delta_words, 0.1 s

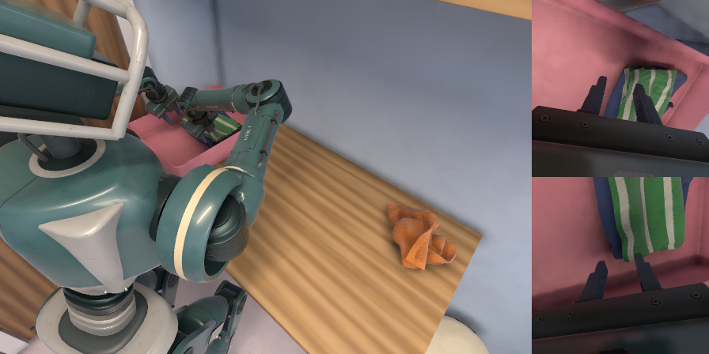R -196 633 814, 6 91 41, 58 -37 73, 42. L -340 638 921, 16 93 33, 58 -36 73, 41. Base. Camera 1475, 1 72 69, 100 -2 0

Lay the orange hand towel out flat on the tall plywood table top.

R up 5 near 2 tipaway 0 open 5 L right 1 up 5 near 1 tipaway 0 open 4 B500500500
